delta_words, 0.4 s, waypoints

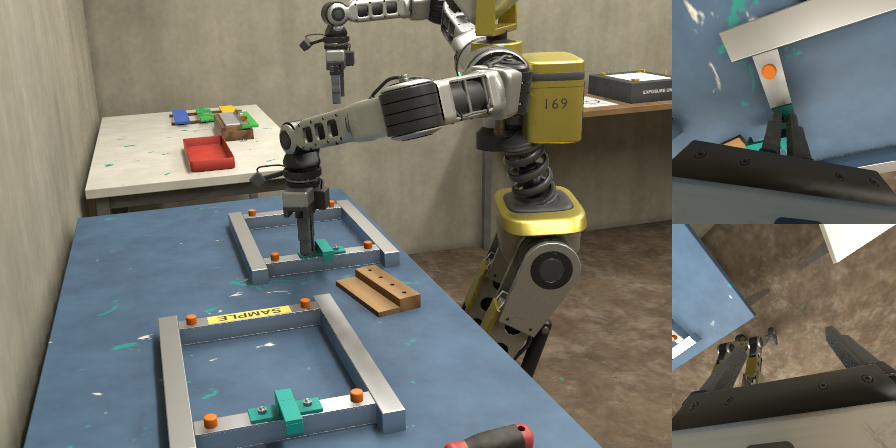R -7 305 2050, 0 100 0, 9 0 100, 110. L -77 484 1376, 0 100 0, 25 0 97, 9. Base. Camera 533, -1 31 95, 100 5 0

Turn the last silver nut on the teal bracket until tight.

R right 0 L up 1 cw 1 close 9 B500500500
